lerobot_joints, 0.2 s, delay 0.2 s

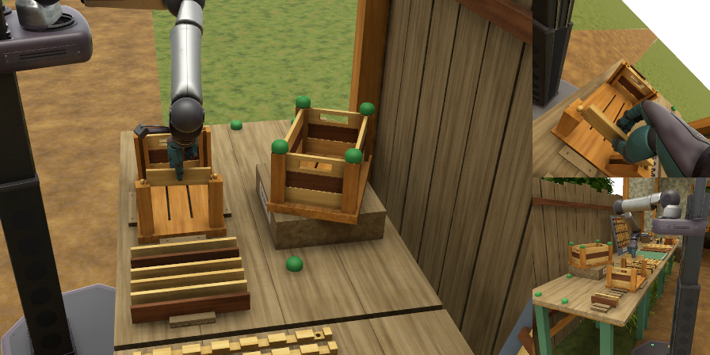R joints 26 96 -61 82 -94 -96 -10, 278 -325 187, 1 -1 -100, 15 99 -1, 5, tips 16 35 124, 23 56 125, 7 54 124, -10 43 56, -22 42 50. Torso joints 994. Base. Camera -94 -1647 977, 36 78 -51, 91 -42 1
{"j1.pos": 25.6, "j2.pos": 96.2, "j3.pos": -60.6, "j4.pos": 81.6, "j5.pos": -93.7, "j6.pos": -95.9, "j7.pos": -9.9, "grip.pos": 5, "thumb_x.pos": 15.6, "thumb_y.pos": 35.3, "thumb_z.pos": 123.9, "index_x.pos": 23.3, "index_y.pos": 56.3, "index_z.pos": 124.9, "middle_x.pos": 6.9, "middle_y.pos": 54.2, "middle_z.pos": 124.4, "ring_x.pos": -10.1, "ring_y.pos": 42.8, "ring_z.pos": 55.5, "little_x.pos": -21.9, "little_y.pos": 41.7, "little_z.pos": 50.5, "t1.pos": 993.8, "forward.pos": 0.0, "left.pos": 0.0, "turn_left.pos": 0.0}

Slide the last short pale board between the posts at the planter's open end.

{"j1.pos": 26.6, "j2.pos": 98.1, "j3.pos": -59.4, "j4.pos": 79.4, "j5.pos": -92.7, "j6.pos": -94.7, "j7.pos": -10.1, "grip.pos": 0, "thumb_x.pos": 14.7, "thumb_y.pos": 54.1, "thumb_z.pos": 117.0, "index_x.pos": 22.1, "index_y.pos": 49.3, "index_z.pos": 122.3, "middle_x.pos": 5.2, "middle_y.pos": 44.3, "middle_z.pos": 119.2, "ring_x.pos": -10.5, "ring_y.pos": 42.2, "ring_z.pos": 55.8, "little_x.pos": -21.4, "little_y.pos": 41.7, "little_z.pos": 50.4, "t1.pos": 993.7, "forward.pos": -0.1, "left.pos": -0.1, "turn_left.pos": 0.0}
